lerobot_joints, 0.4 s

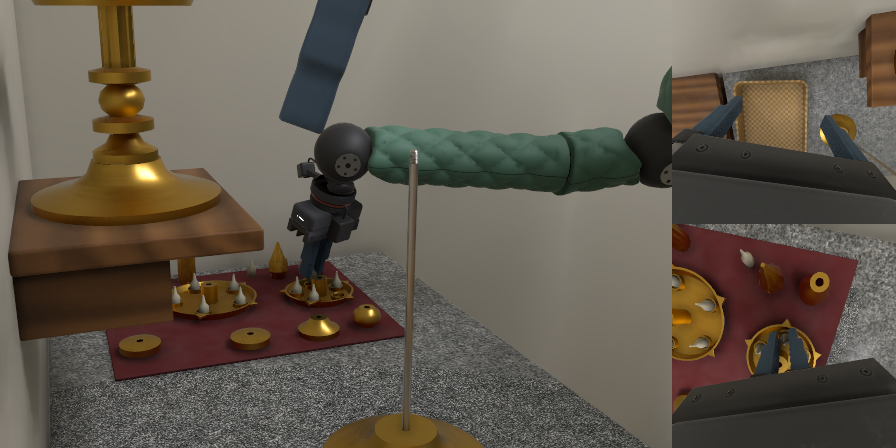R joints 2 28 4 91 12 -83 54, 670 -600 801, 19 -28 -94, -84 -55 0, 14. L joints 51 33 -51 109 42 -102 40, 803 141 1155, 35 5 -93, -19 -97 -13, 110. Torso joints 916. Base. Camera 876 545 1205, -20 -94 -27, -98 21 0
{"right_j1.pos": 2.2, "right_j2.pos": 28.2, "right_j3.pos": 3.6, "right_j4.pos": 91.3, "right_j5.pos": 11.9, "right_j6.pos": -83.0, "right_j7.pos": 54.5, "right_grip.pos": 13, "left_j1.pos": 50.6, "left_j2.pos": 33.3, "left_j3.pos": -51.3, "left_j4.pos": 108.6, "left_j5.pos": 42.1, "left_j6.pos": -102.2, "left_j7.pos": 40.4, "left_grip.pos": 100, "t1.pos": 916.1, "forward.pos": 0.0, "left.pos": 0.0, "turn_left.pos": 0.0}

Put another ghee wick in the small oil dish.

{"right_j1.pos": 2.2, "right_j2.pos": 27.9, "right_j3.pos": 3.4, "right_j4.pos": 90.4, "right_j5.pos": 11.6, "right_j6.pos": -82.0, "right_j7.pos": 54.5, "right_grip.pos": 11, "left_j1.pos": 50.6, "left_j2.pos": 33.3, "left_j3.pos": -51.3, "left_j4.pos": 108.6, "left_j5.pos": 42.1, "left_j6.pos": -102.2, "left_j7.pos": 40.4, "left_grip.pos": 100, "t1.pos": 916.1, "forward.pos": 0.0, "left.pos": 0.0, "turn_left.pos": 0.0}
